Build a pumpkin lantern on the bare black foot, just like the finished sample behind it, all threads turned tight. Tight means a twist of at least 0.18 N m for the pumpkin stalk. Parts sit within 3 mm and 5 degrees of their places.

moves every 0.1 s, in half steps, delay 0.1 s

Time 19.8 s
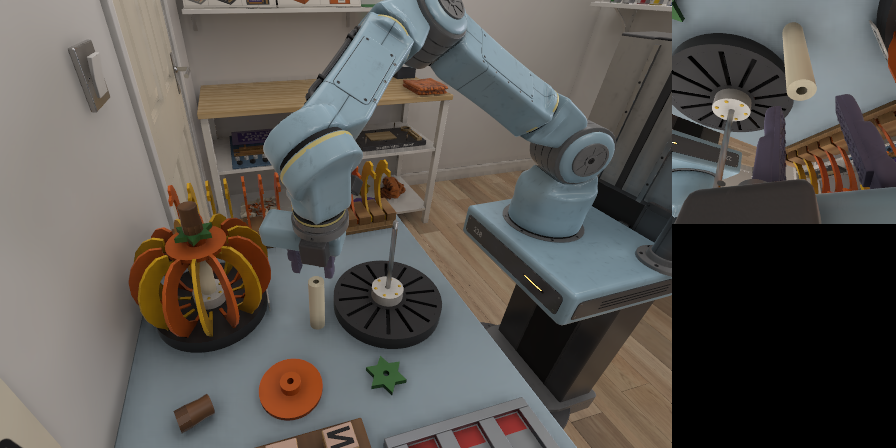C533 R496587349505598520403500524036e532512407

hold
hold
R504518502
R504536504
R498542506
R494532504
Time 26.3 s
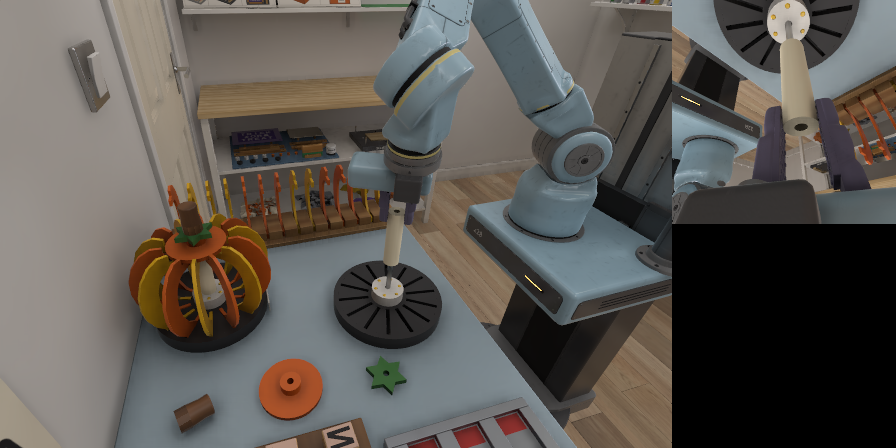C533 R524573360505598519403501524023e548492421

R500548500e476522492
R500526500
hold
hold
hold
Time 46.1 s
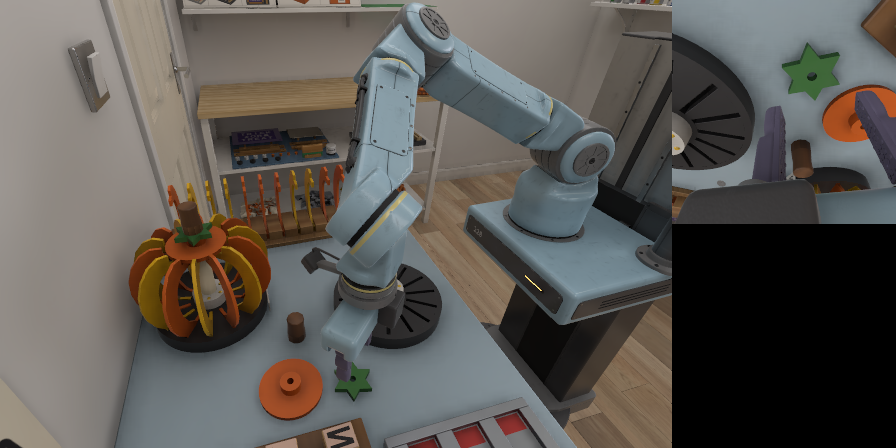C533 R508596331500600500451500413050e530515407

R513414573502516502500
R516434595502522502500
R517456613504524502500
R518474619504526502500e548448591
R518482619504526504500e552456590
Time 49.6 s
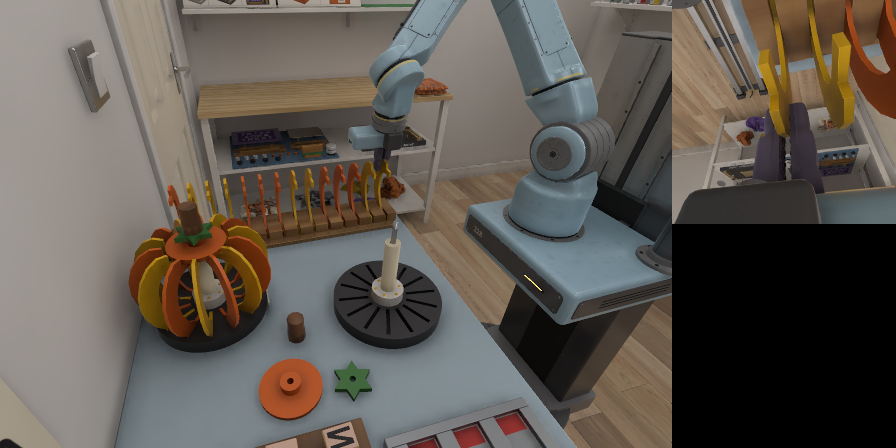C533 R525586434496599515404500473004e577485467

hold
hold
R502476500e518494503
R502452496500502500500
R505440482500510500500
R507438460500522500500
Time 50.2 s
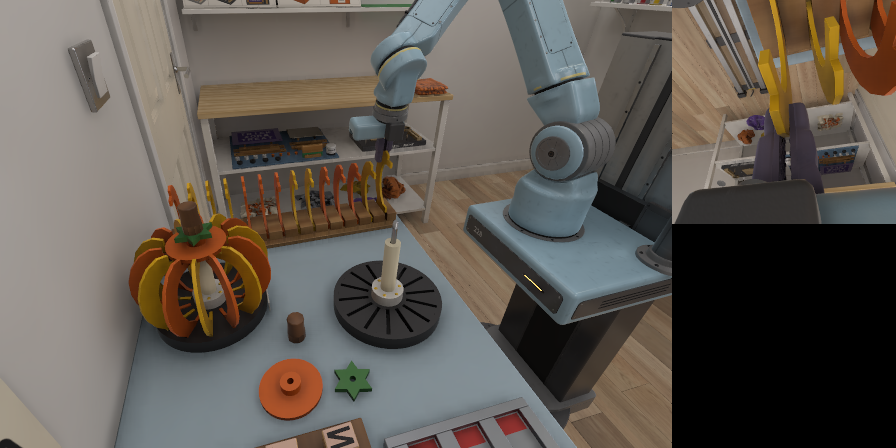C533 R525579434496599515403500474004e581483466

R515444431498540500500
R522452405498554500500
R523456393500560500500e495476429
R523456391500562500500e492482433
R526456387498564498500
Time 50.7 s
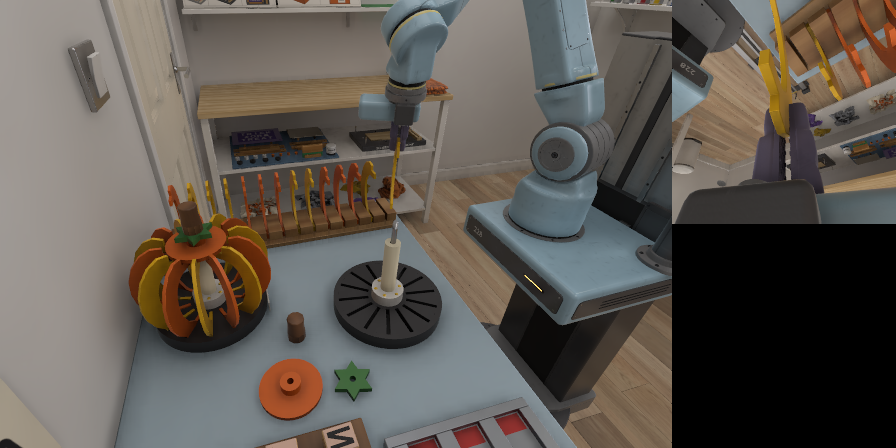C533 R530564408503599515403499524004e584474447

R525456387498564498500
R525456389498564500500
R525458393500562500500
R520462405500554500500e485502459
R515468423498544500500e484504471
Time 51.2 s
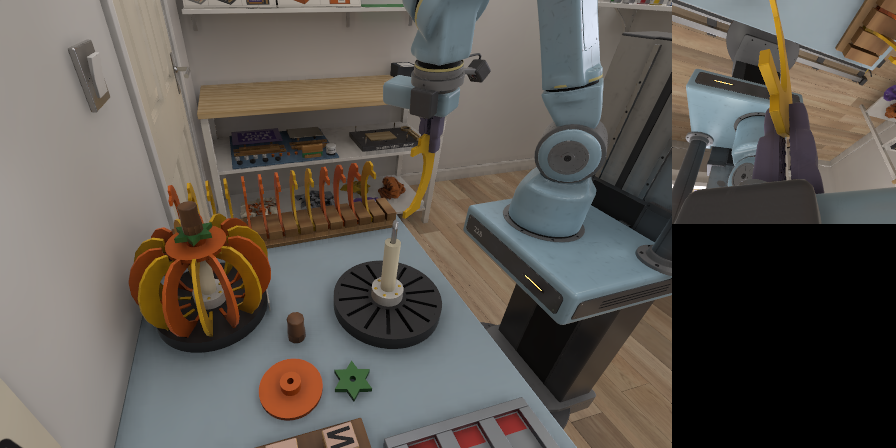C533 R536553382510599511429499570004e583472433

R512478447498532500500
R508488466500520500500
R503496484
hold
hold
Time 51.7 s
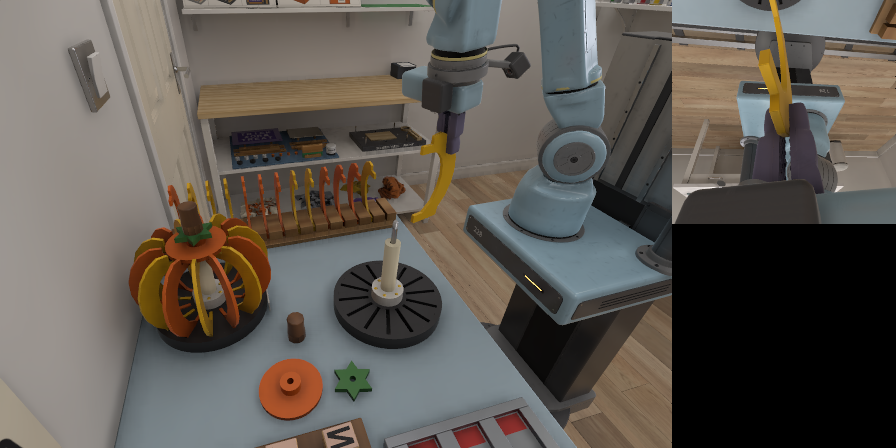C533 R539549371512599509445500583004e581472427

hold
hold
R500516502500502500500
R502536502500502498500
R500568502
R500596500
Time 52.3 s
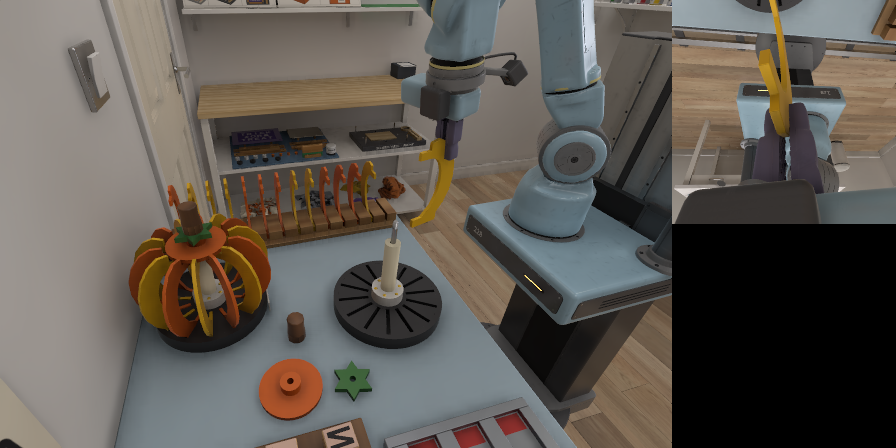C533 R539554371513599508446500584004e576474428

R500608500e434532500
R500604500e432536498
R498580500
R500548498
R500520500
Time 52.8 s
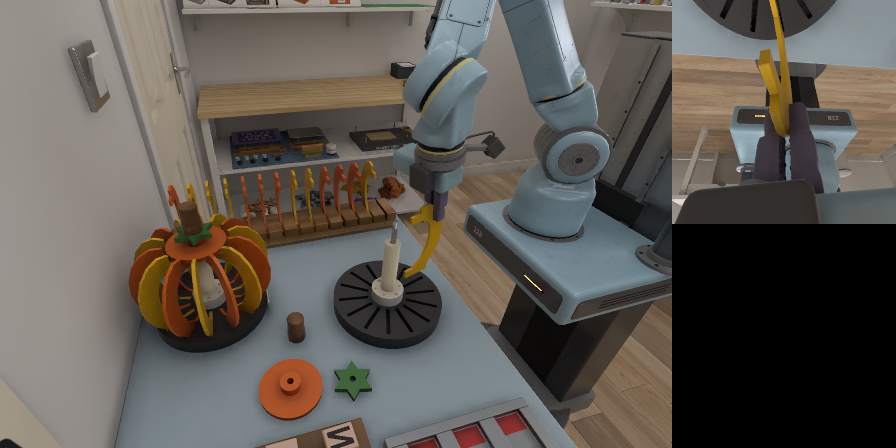C533 R539578371514599508445500584004e562481427

hold
R500500500
hold
hold
R500502500
R500506500
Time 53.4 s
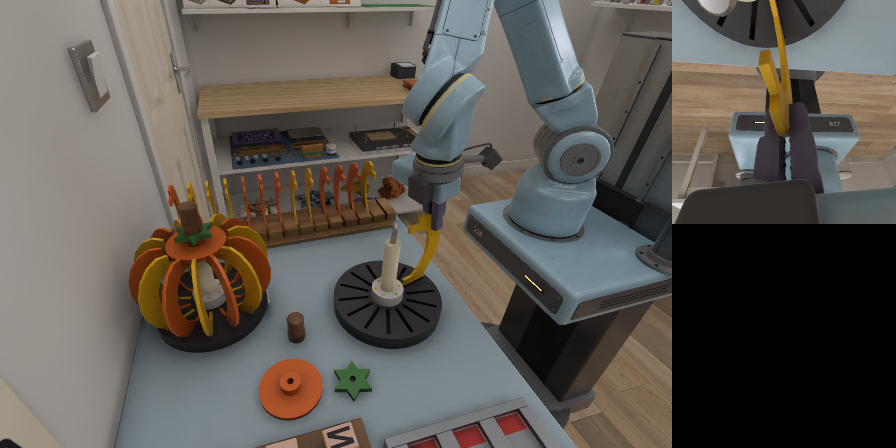C533 R539581371513599508445500584004e561482426

R500508500
R500510500
R500512500
R500512500
R500510500
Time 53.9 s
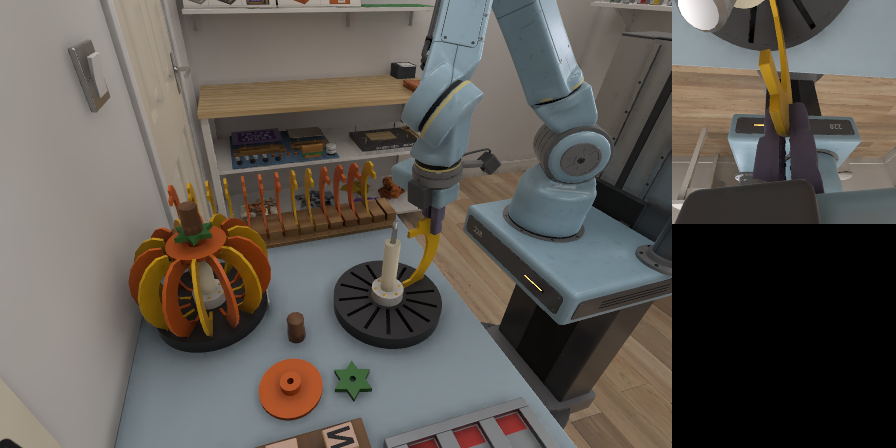C533 R539583371513599508445500584004e559483426

R500510500
R500508500
hold
hold
R500502498500500500510
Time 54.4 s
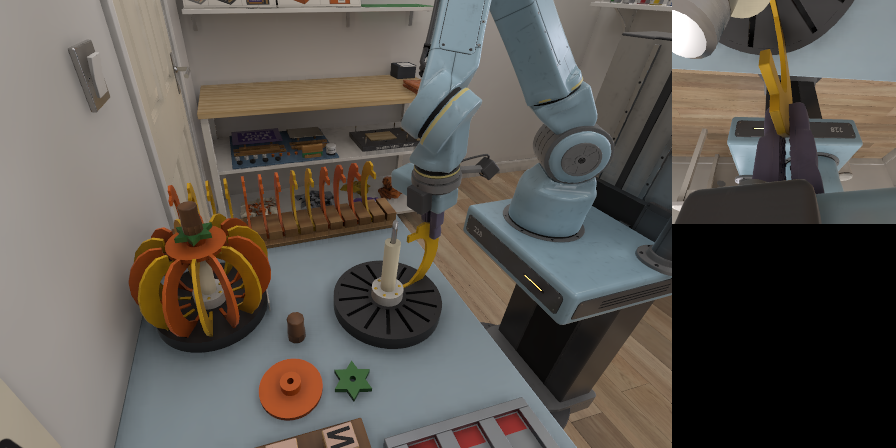C533 R539585371513599508446500584004e558484425

R502502498
R502502496
R504500496
R502498496
R502496496
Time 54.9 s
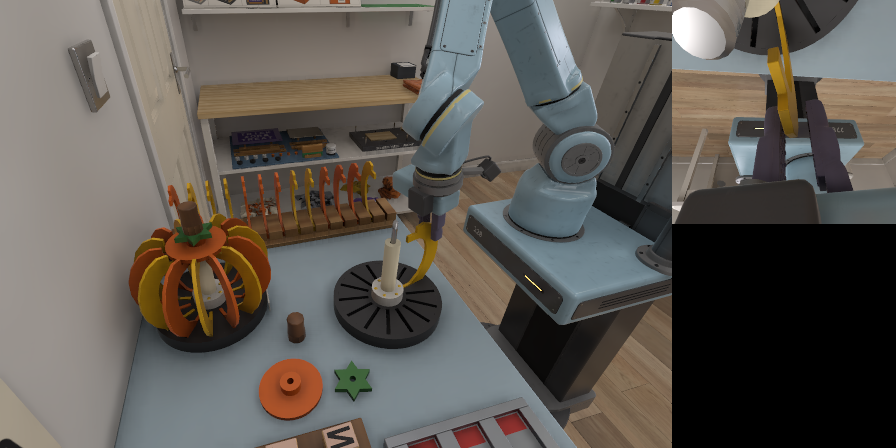C533 R539585371513599508446500584016e558484425

hold
hold
hold
R500490500
R500478500
R500458502
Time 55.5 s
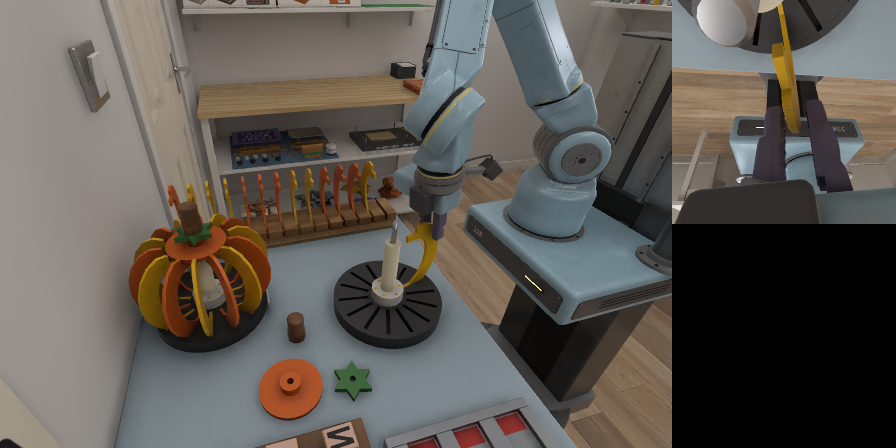C533 R540584370513599508446500584016e560483425

R498444504
R495444518500490500500e537480522
R488454537500478500500e534484532
R475472569500460500500e529488544
R468490594500444500500e525492554
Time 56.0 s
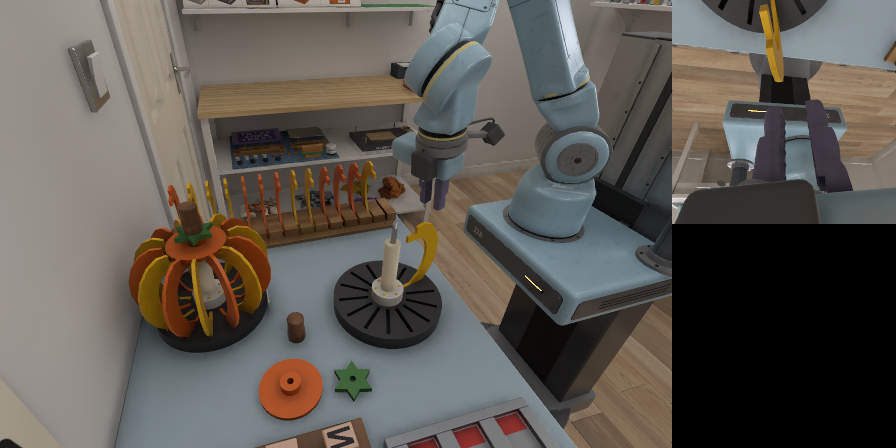C533 R537571376512599510436500577016e569478432

R463500610500436500500e524496560
R460500618500432500500e528498564
R458498619502430500500e528502566
R456498619502428500500e528506566
R460498616500430500500e526510566
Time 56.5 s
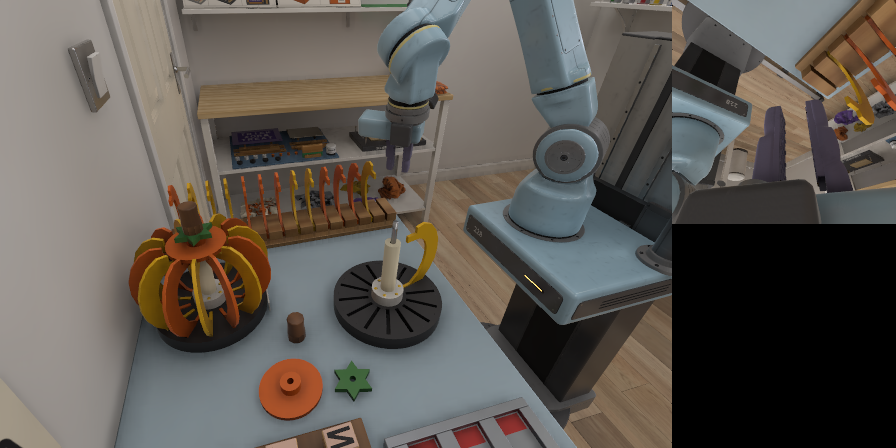C533 R528570404505599514405500531016e575477446

R463500612500434500500e524512568
R468508594502444500500e514516559
R475520571502456500500
R485528539500476500500
R493532516500492500500
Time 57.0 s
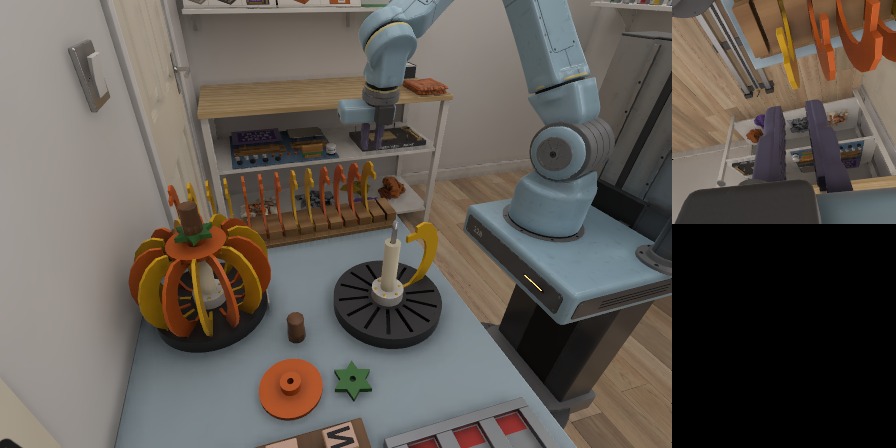C533 R519572430497599514403500476016e580481462

R498522502
hold
hold
hold
R500520500
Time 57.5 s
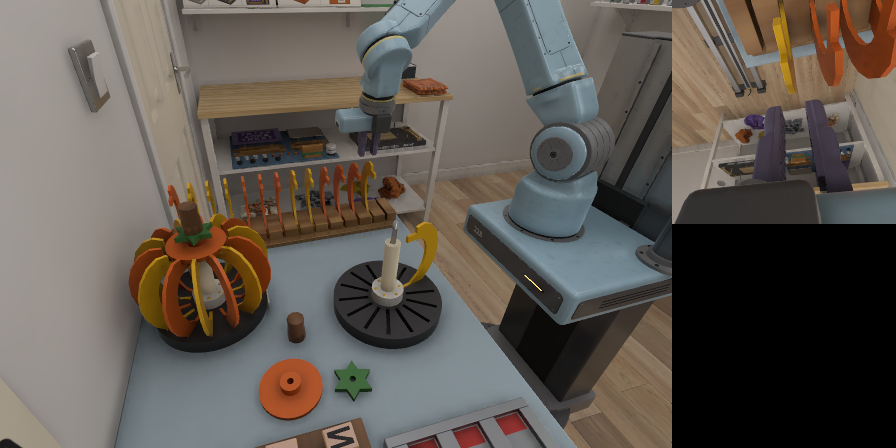C533 R518576432496599514404500473016e578483464

R498540502
R494546500
R492538497500498502500
R494522498
R498508500500500500500
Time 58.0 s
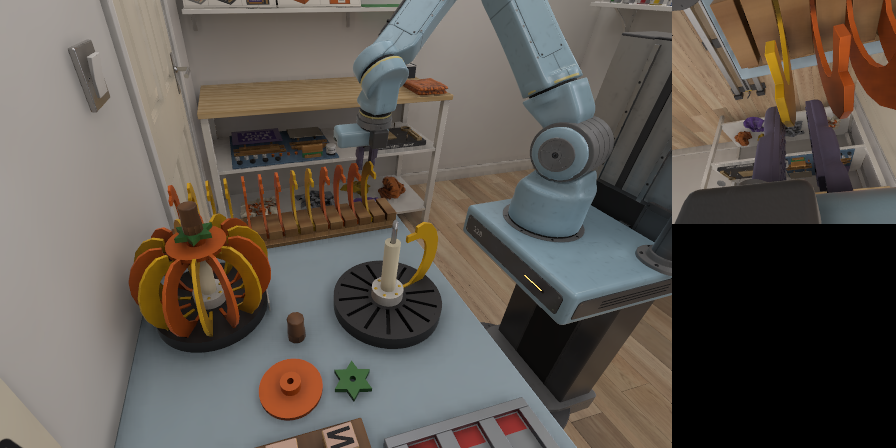C533 R517585432496599514404500472016e572487466

hold
R500498500500500500484
hold
hold
hold
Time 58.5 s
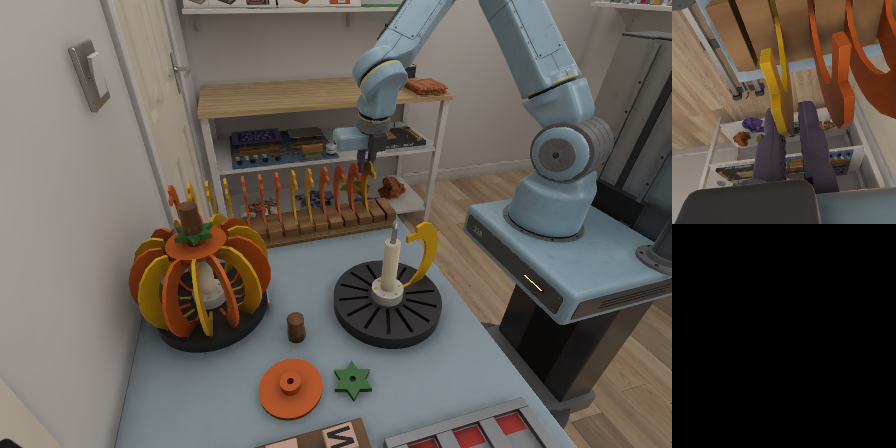C533 R517586432496599514404500472005e571487466

hold
hold
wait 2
R500478500e514494501
R500452496e528482494
R503436480500504500500e531472480
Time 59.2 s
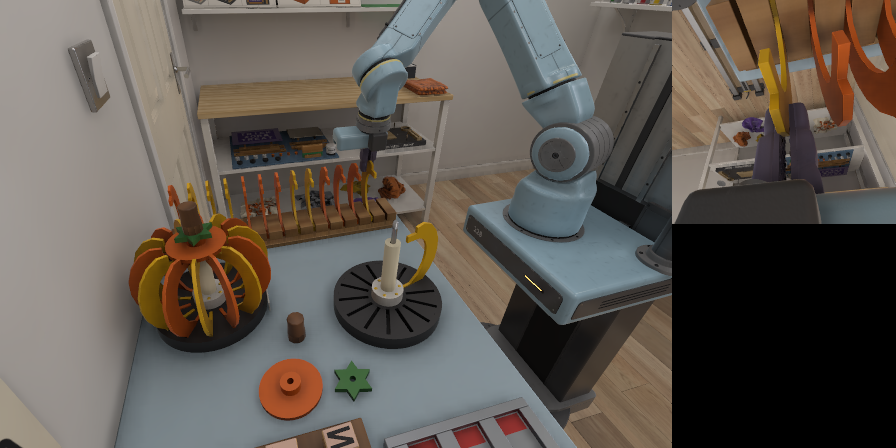C533 R517584432496599514404500472004e572487466

R507432458500510500500e524470466
R511438429500516500500e513472453
R512444407500520500500e500476442
R513450397500520500500e494482439
R515448395498522500500e492484441
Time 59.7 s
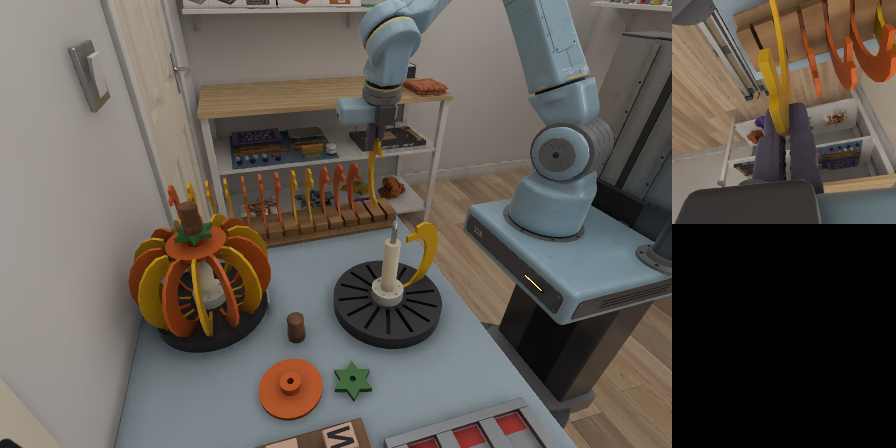C533 R519566415497599515401500485004e577479452

R515450397498522500500e490488443
R515450399500522500500e486490441
R514454405500520498500
R512458417498518498500
R508470440498512500500
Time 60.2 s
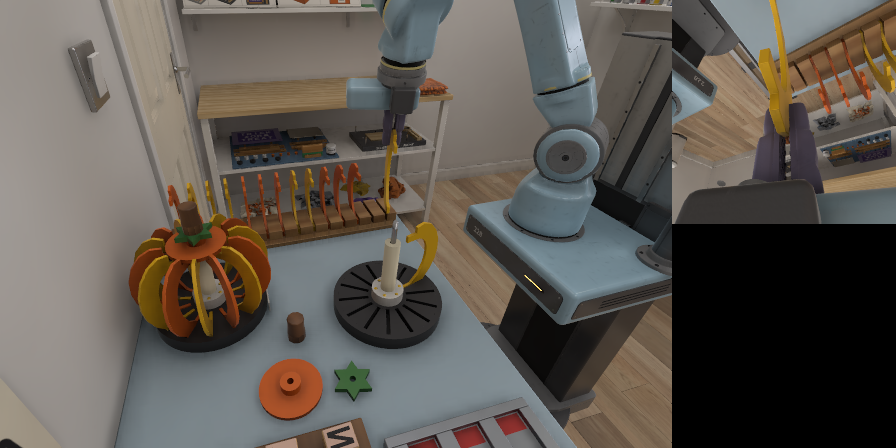C533 R523552388501599515400500505004e574476437

R504482464500508500500
R501492484
hold
hold
hold
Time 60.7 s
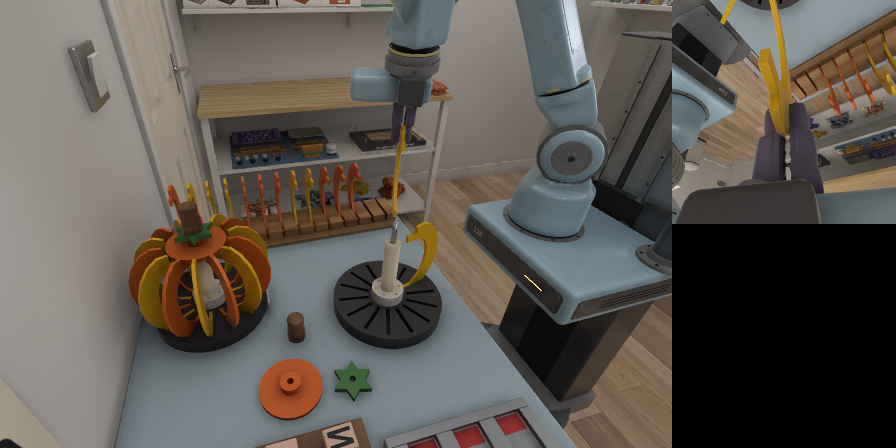C533 R524549381502599515401500510004e573476434

R500516502
R500538502
R500568502e463522510
R498594500
R498606500
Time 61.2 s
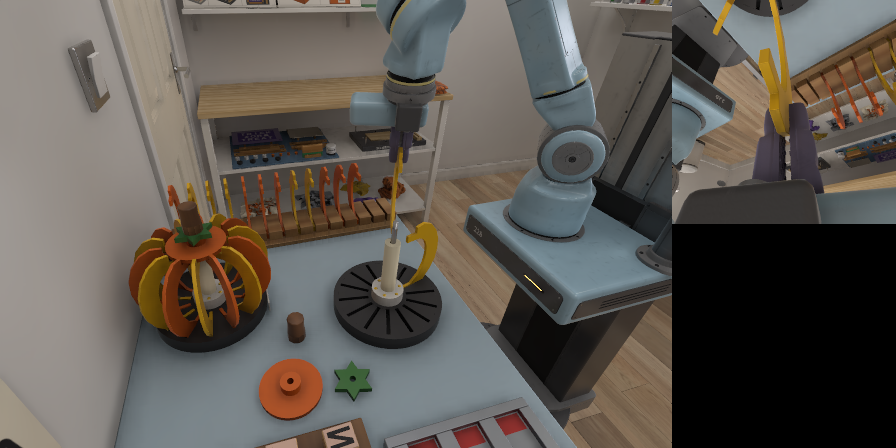C533 R524563381502599515400500510004e565480436

R500602498
R500580500
R500550500
R500520500
R500504500
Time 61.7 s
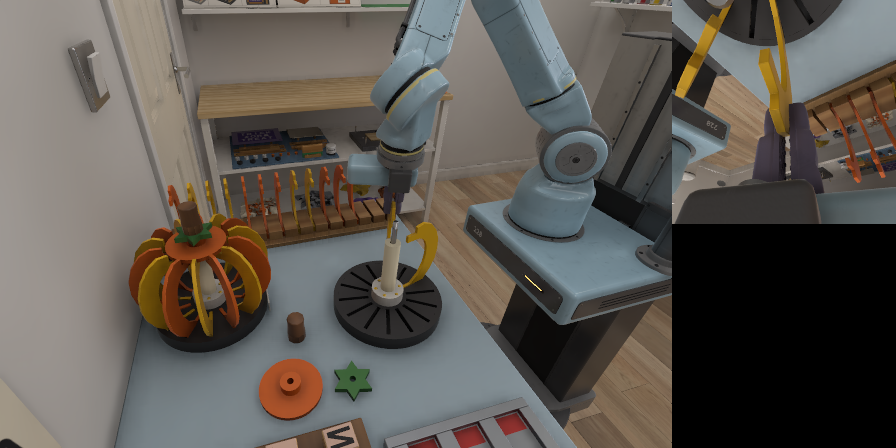C533 R524581381502599515400500510004e556487434

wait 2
R502502500
R502506500
R500508500
R500510500
R500512500e488510505
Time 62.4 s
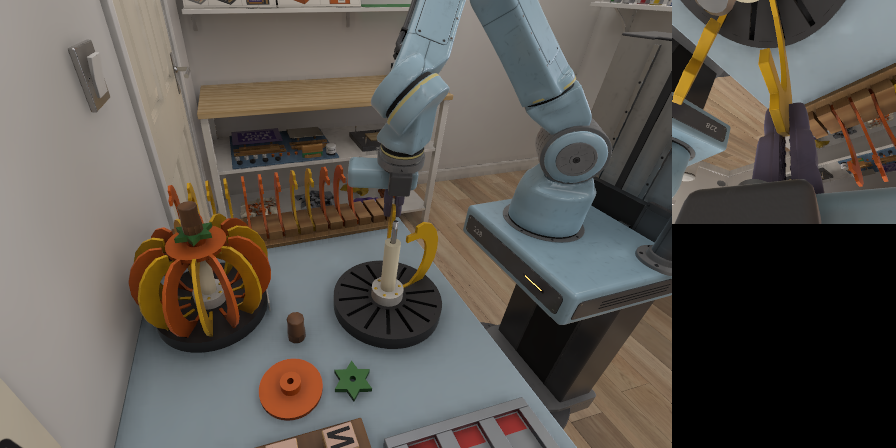C533 R524582381502599515400500510004e555487434

R498512500e488510505
R498512500
R500510498
R500508500
hold
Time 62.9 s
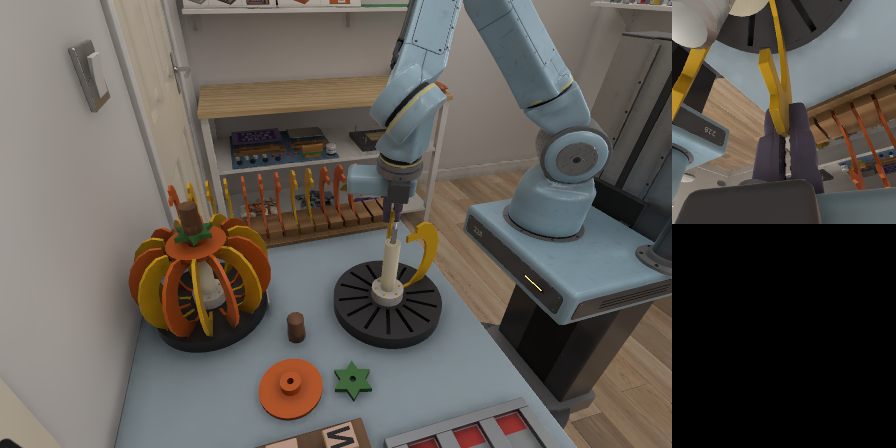C533 R524585381502599515400500510004e552489435

hold
R502502500500500500510
R504502500
R506502500
hold
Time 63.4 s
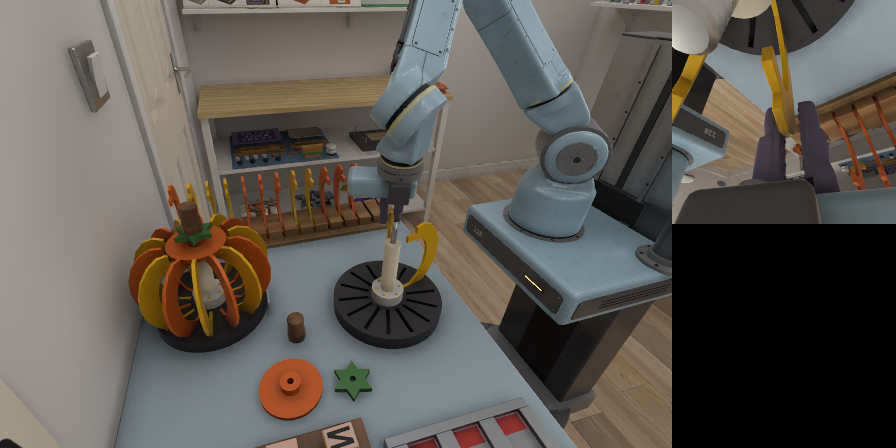C533 R524585381502599514400500510016e553489435

R504498498
R504496498
hold
hold
hold
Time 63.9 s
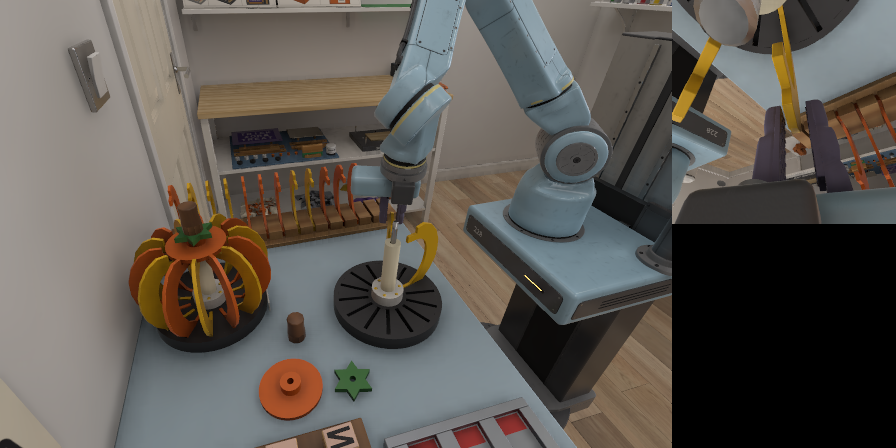C533 R525585381502599514400500510016e553489435

R500490500
R500478500
R500460500
R500446504
R495442520500496500500
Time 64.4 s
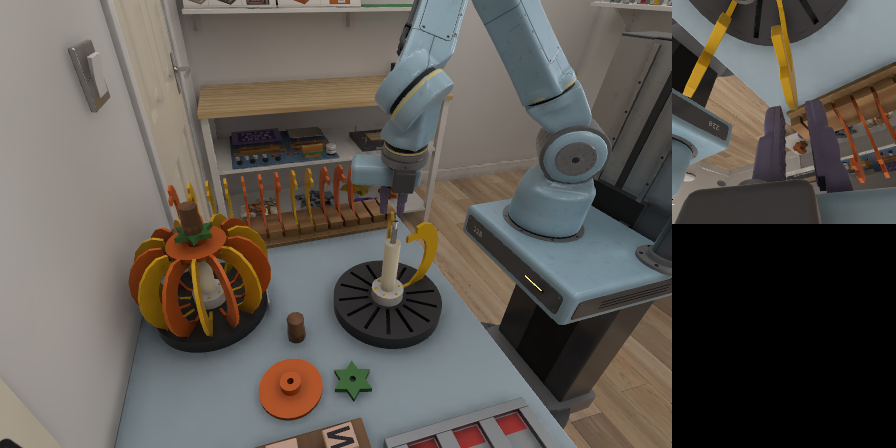C533 R525577381502599514400500510016e559485435

R487452541500490500500e536482530
R477472573500484500500
R469490598500478500500
R467498610500476500500
R467500612502476500500e526504562
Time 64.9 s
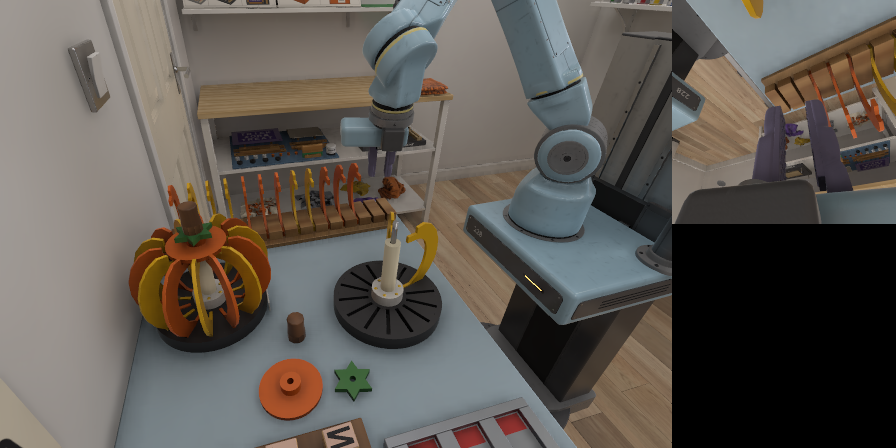C533 R520570399499599514400500496016e567481444

R467500612502476500500
R467500610502476500500
R472508594500478500500
R477520573500484500500
R485530541500492500500e490518529
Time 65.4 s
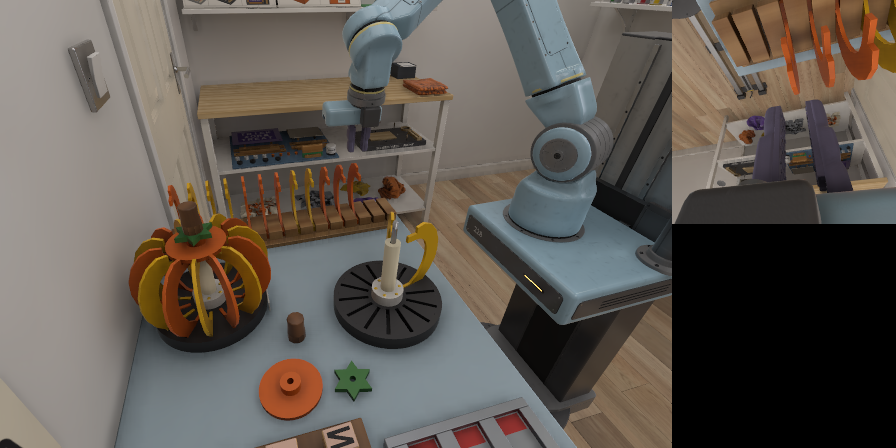C533 R511572428496599514403500474016e573484461

R495530514502496500500e485516517
R500520502
hold
hold
hold
R498520500
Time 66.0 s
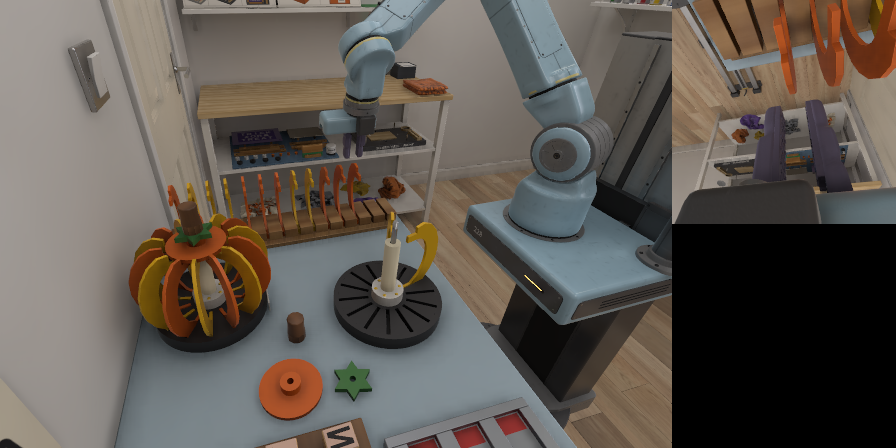C533 R510576430496599515404500472016e571486463

R498540502
R494546500
R492536497
R494522498
hold
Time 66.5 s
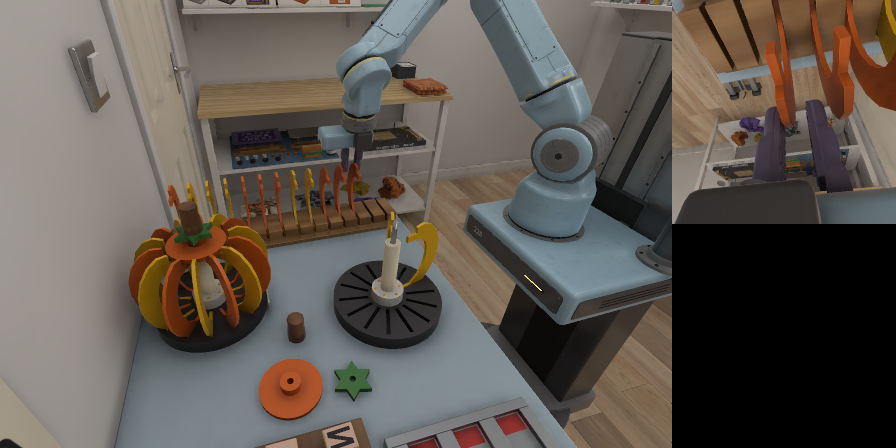C533 R509585430496599515404500472016e566490464

hold
R500500500500500500484
hold
hold
hold
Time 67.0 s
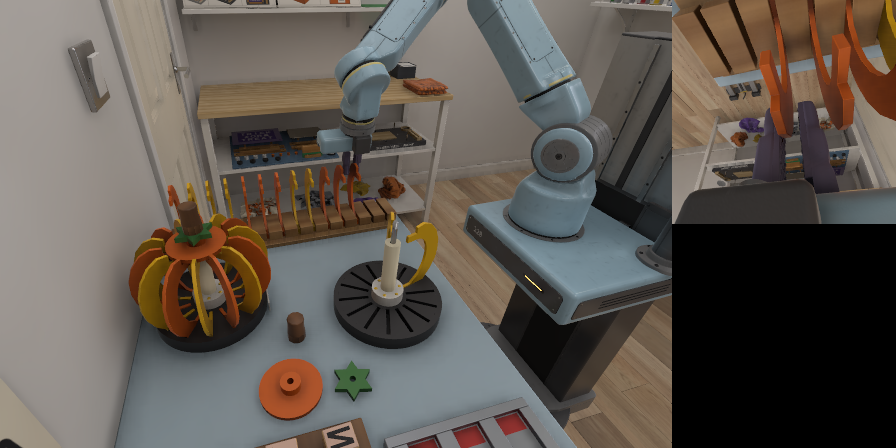C533 R509586430496599514404500472005e565491464

hold
hold
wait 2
R500476500
R502450498500502500500
R509424487500510502500e539468483
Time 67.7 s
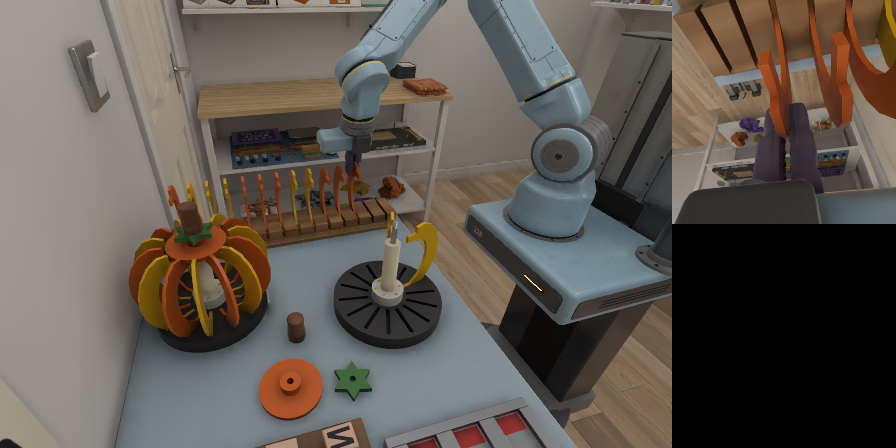C533 R509584430496599515404500472004e566490464

R516412471500522500500
R530420440498544500500
R544438411498564500500
R551446395500576500500
R553450391500578500500e517472429
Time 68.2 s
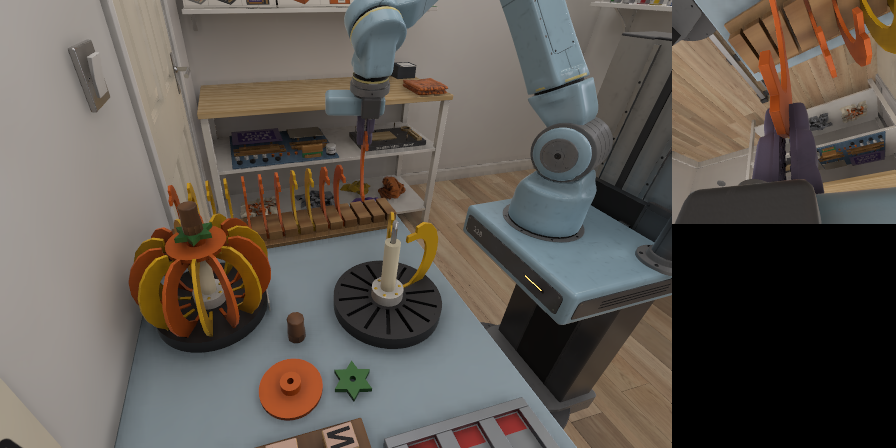C533 R517562415501599515401499511004e577477448

R553452391498578498500
R553452391498580498500
R553452391498580500500
R553452391498578500500
R551452395498578498500e513492453
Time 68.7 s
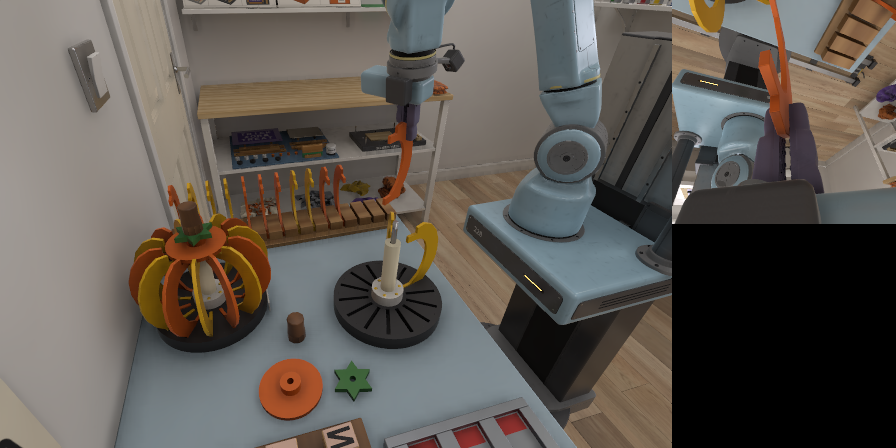C533 R531549385511599510435499576004e583471430

R549458399500574498500e507496460
R539486418500560500500e498500470
R528512438498544500500
R514530465498526500500
R505536486500510500500
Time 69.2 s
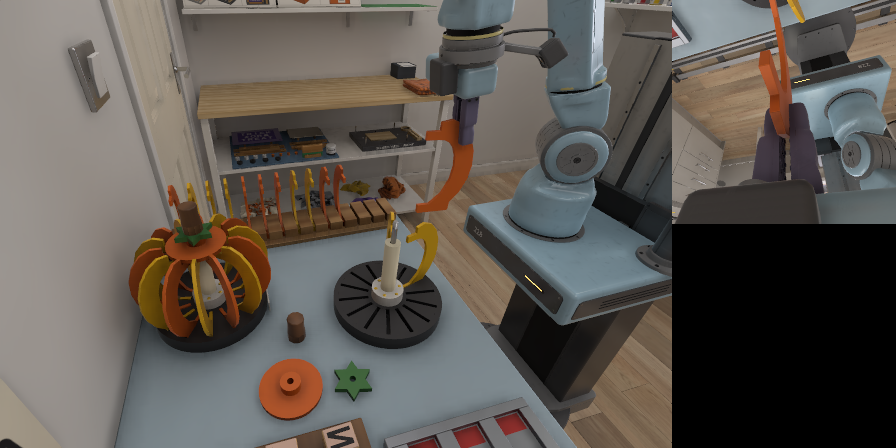C533 R541545363515599502485500599004e583471423

R500524498500504500500
hold
hold
hold
R500516502500498500500
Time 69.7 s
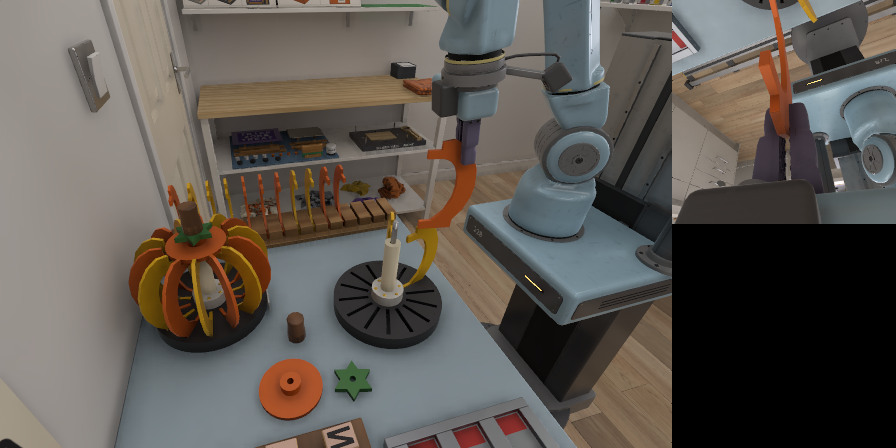C533 R542549362515599502488500599004e581472423

R500538504
R498570502
R498596500
R498606500e434530496
R498602500
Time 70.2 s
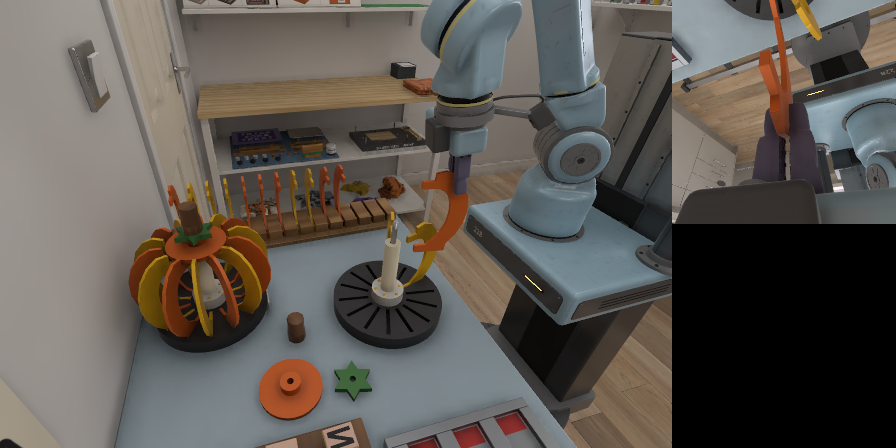C533 R542563362515599502487500599004e574475422

R500578500
R502548500
R500522502
hold
hold
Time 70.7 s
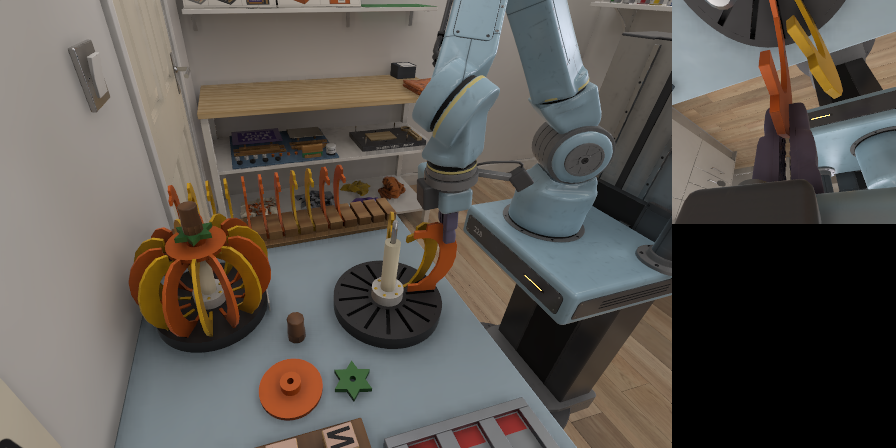C533 R542581363515599502487500599004e562481420

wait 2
R500500500
R500502500
R500506500
R500510500
R500512500
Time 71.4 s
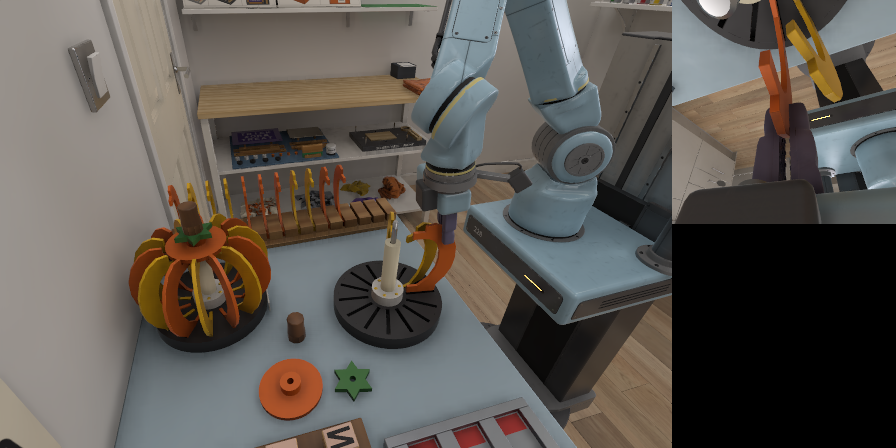C533 R542582363515599502487500599004e562481420

R500512500
R500512500
R500512500
R500510500
R500506500
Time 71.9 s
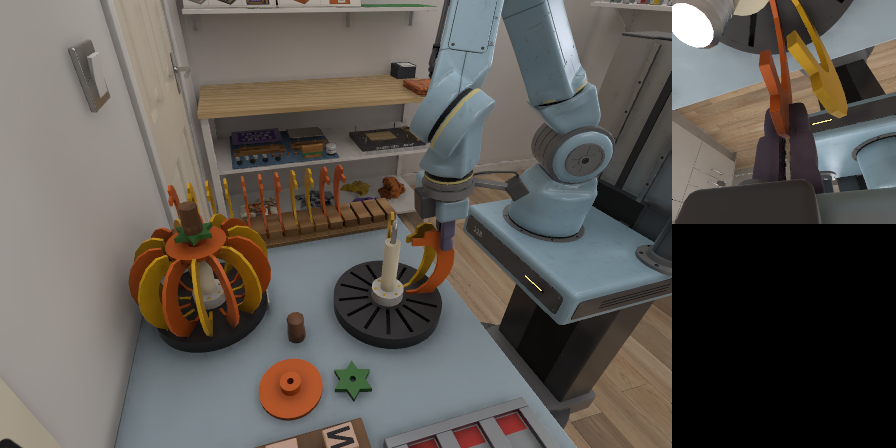C533 R542585363515599502487500599004e560482419

hold
R500502500
hold
R500502500500500498510
R500502498
R500502496500500500500
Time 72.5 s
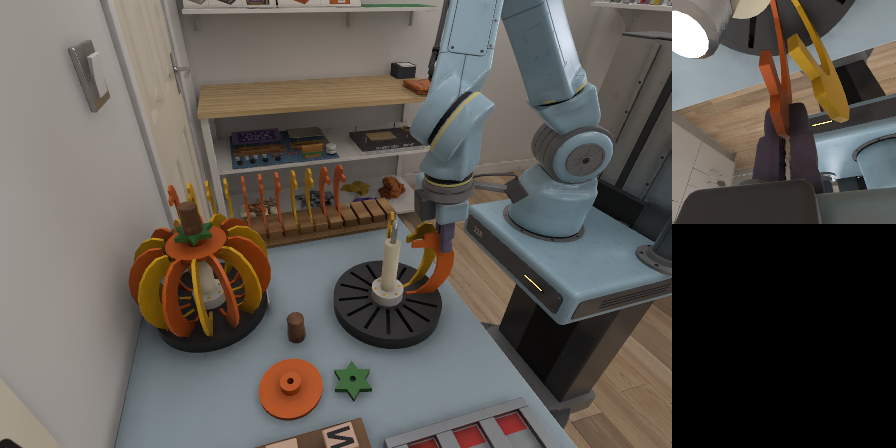C533 R542585363515599502487500599005e560483419

R500500496
R500500496
R500498496
R500496496
hold
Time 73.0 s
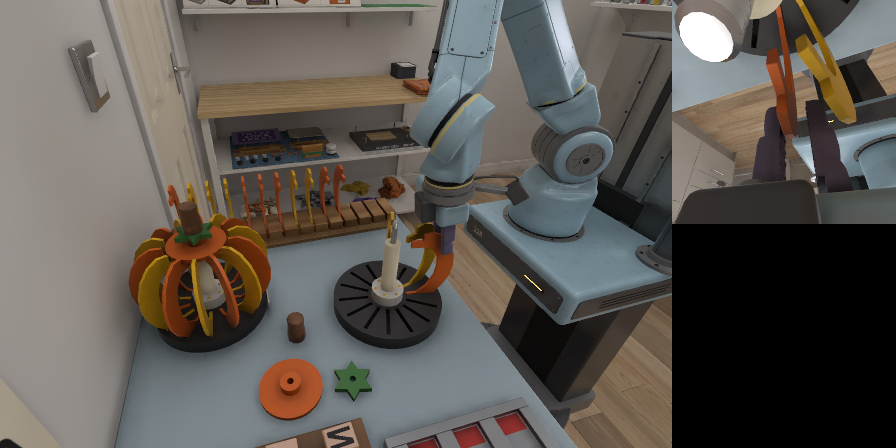C533 R542585362515599502487500599016e559483418

hold
hold
R502490500
R502478500
R500458500
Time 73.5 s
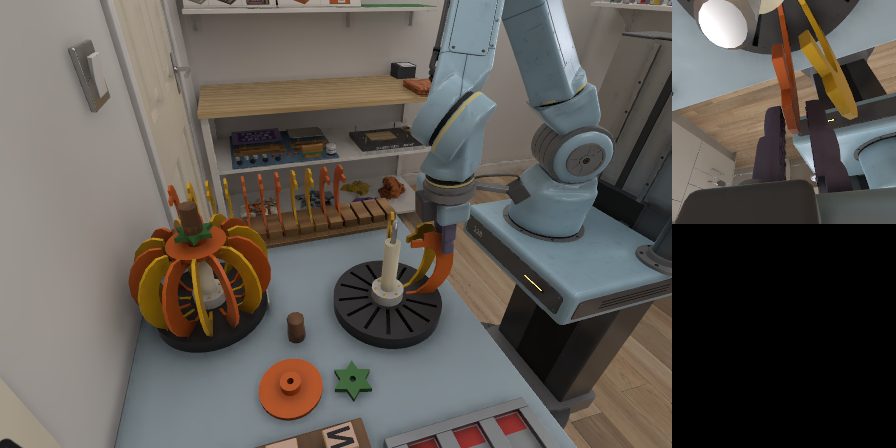C533 R542584361515599502487500599016e561482419

R498444502e529482516
R493444516500490500500
R482454533500476500500
R466474558500458500500
R453492581502440500500
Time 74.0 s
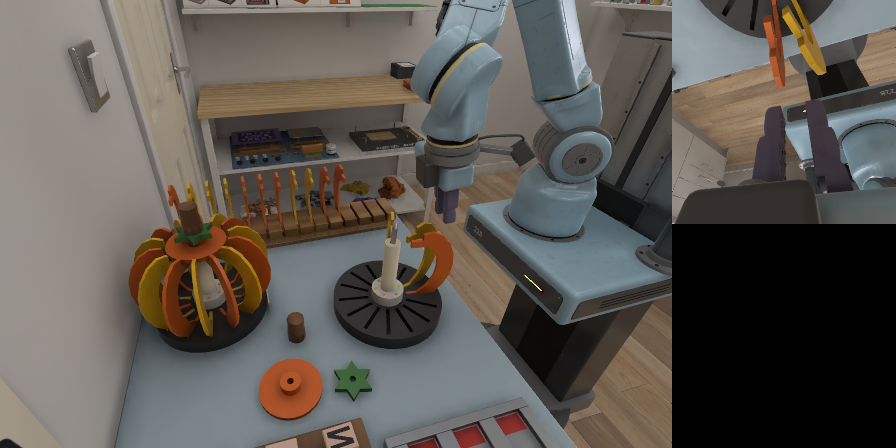C533 R539571366514599504474500597016e568478425

R442498596502428500500e492508556
R437500606500422500500e492512564
R435500610500420500500e498512564
R435498610502418500500e500512560
R435498608502418500500e500514560
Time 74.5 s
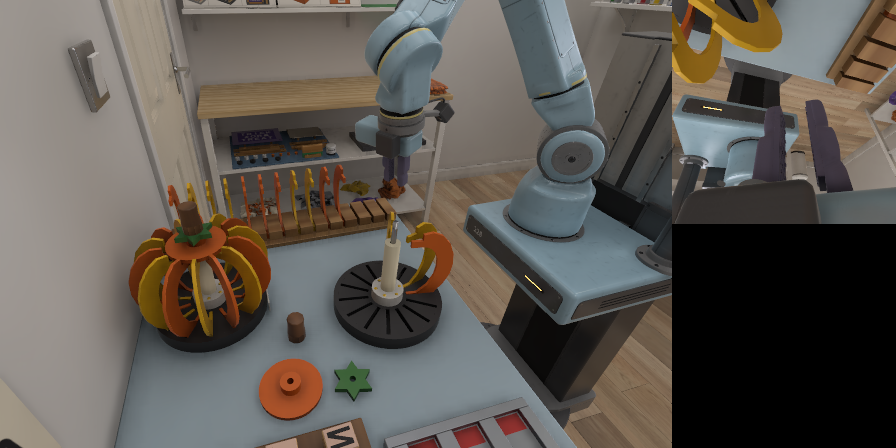C533 R523570394509599512418500558016e567481442

R435500608500418500500e502516562
R437500604500420500500e504518562
R442500596502426500500e502518558
R451508581502438500500e497520550
R464518560500454500500e493522540
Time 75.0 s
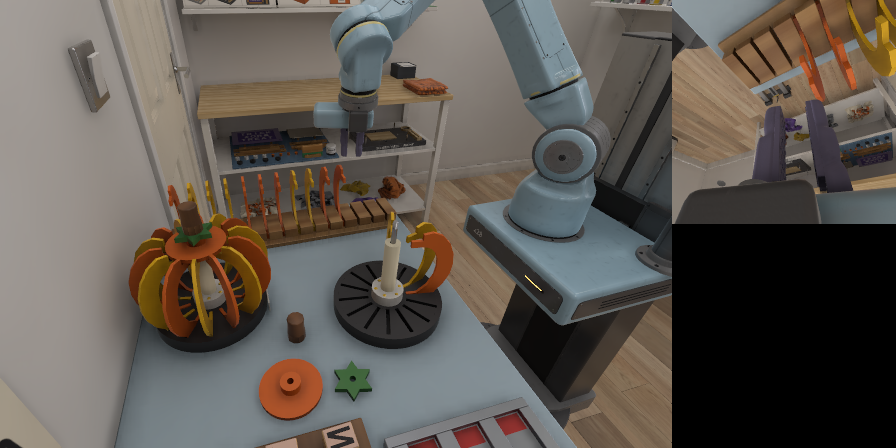C533 R506570421499599515401500489016e567486458

R480528533500474500500e490520525
R493532512500490502500e487516513
R498522500
hold
R500500500
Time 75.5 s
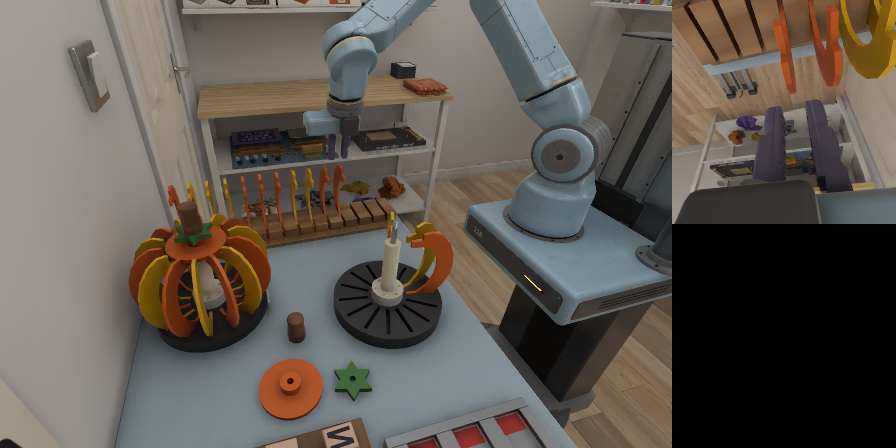C533 R502576427496599514404500472016e565489462

hold
R500502500
R500520500
R498540502
R496546500
R492538499
